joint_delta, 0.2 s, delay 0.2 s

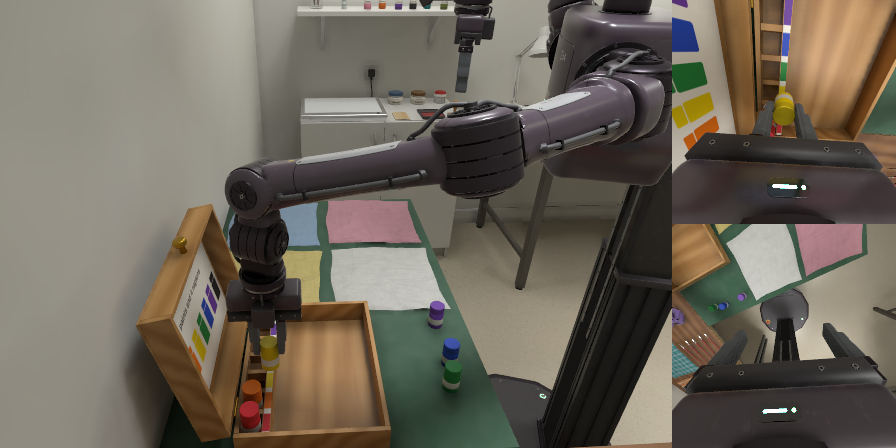R joints 163 20 -112 121 -53 60 -161, 308 -20 467, 0 0 -100, 0 -100 0, 110. L joints 86 50 -106 56 -72 9 25, 558 449 124, 0 -1 -100, -95 -31 0, 29. Torso joints 809. Base. Camera 312 969 681, 22 -84 -50, -97 -25 1

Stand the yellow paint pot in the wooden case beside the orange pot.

R500500501500500500501500 L465406478331522554442496 B500500500
